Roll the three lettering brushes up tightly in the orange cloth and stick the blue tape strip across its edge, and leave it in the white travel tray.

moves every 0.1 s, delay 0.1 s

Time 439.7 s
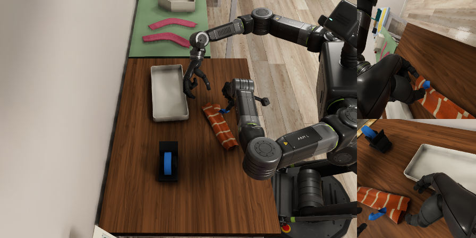C547 R522753523548566443413534465059t515510624i524584625m506584625r490540566l479539560e592710592 L550750501469594512464500407016t515475624i516431625m506457575r490460566l478461560e558700396

L501500501
hold
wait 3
L499504500
L497510501
L496512501499500500500
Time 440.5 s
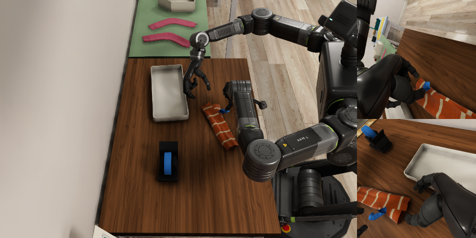C547 R522753523548566443413534465059t515510624i524584625m506584625r490540566l479539560e592710592 L550751501469594514461500408016t515475624i516431625m506457575r490460566l478461560e558702396

L496512501
L497512502
L497511502
L499507501
L500502500
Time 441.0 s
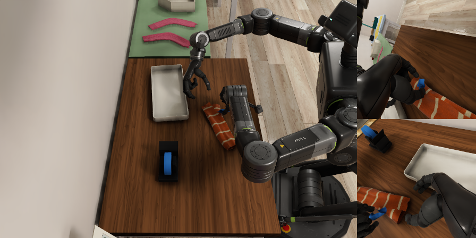C547 R522753523548566443413534465059t515510624i524584625m506584625r490540566l479539560e592710592 L547758502469594513461500408016t515475624i516431625m506457575r490460566l478461560e557706398

hold
Lt500497500i500502500
Lt500492500i500508500
Lt500496500i500506500
Lt500495499i500505499m500500498r500500498l501500498
Lt499500500i500502500m500500499r499500500l501500500
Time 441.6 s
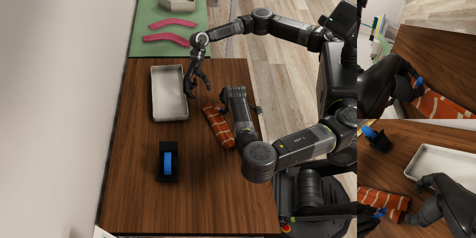C547 R522753523548566443413534465059t515510624i524584625m506584625r490540566l479539560e592710592 L547758502469594513461500408008t516469624i516437625m506457575r490460566l478461560e557706398

Lt499497500i500504500
Lm500500501r500500501l500500501
Lt500496500i500504500
Lt500499500i500501500
Lt501495498i501506498m500500498r500500498l500500498
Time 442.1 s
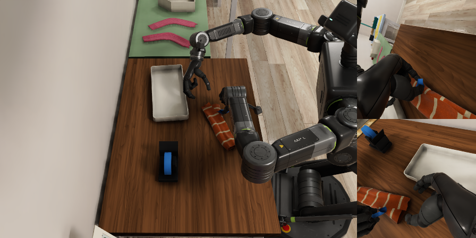C547 R522753523548566443413534465059t515510624i524584625m506584625r490540566l479539560e592710592 L547758502469594513461500408002t515466624i516442625m506457574r490460566l479461560e557706398

Lt501495498m500500497r500500497
Lm500500497l501500497
Lm500500497r500500497
Lt500498500m500500497r500500497l501499498
Lm500500497l500500498
Lm500500497r500499498l500500498
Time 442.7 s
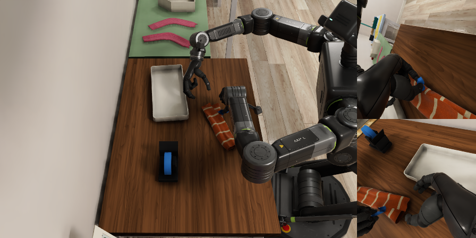C547 R522753523548566443413534465059t515510624i524584625m506584625r490540566l479539560e592710592 L547758502469594513461500408000t515462623i516446624m506456569r490460561l479460555e557706398

Lm500500497r500499498l500499498
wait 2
R504499495499500506500t500498500i500502500m500502500
R508499490497500512500
R510499488496500514500t500498500
R509499488496500514500
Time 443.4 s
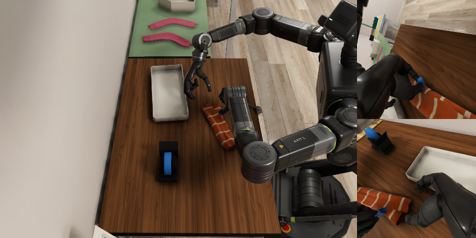C547 R524753521541570441409523464062t515508624i524586625m506586625r490540566l479539560e596712596 L547758502469594513461500408000t515462623i516446624m507456566r490459560l479459554e557706398

R509500487496500514500
R509500487495499515500
R509499488495499515500
R509500488496500514500
R509501488496500514500e510507507
